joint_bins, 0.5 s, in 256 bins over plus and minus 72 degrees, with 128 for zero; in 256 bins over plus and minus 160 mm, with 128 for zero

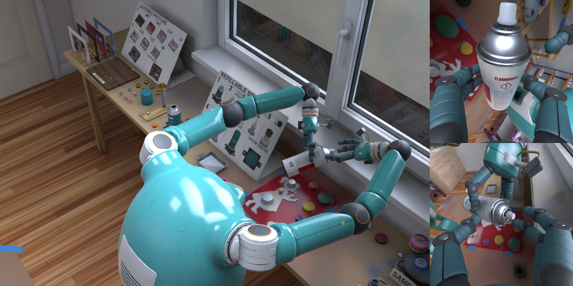R joints 85 33 -34 43 116 -92 20, 594 -42 295, -21 84 -50, 98 18 -11, 64, tips 0 -45 146, 12 45 147, -12 26 145. L joints 92 28 -49 43 112 -103 86, 538 23 248, -43 -53 -73, -50 -54 68, 59, tips 0 38 145, 12 -37 147, -12 -38 147. Torso joints 465. Base. Camera -557 -831 1562, 45 58 -68, 78 -62 -1

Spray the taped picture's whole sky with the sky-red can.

142 120 126 93 126 118 112 152 128 128 128 128 128 128 128 144 129 128 127 128 126 128 127 127 89 128 128 128 128 128 128 128 128 128 128 128 128 128
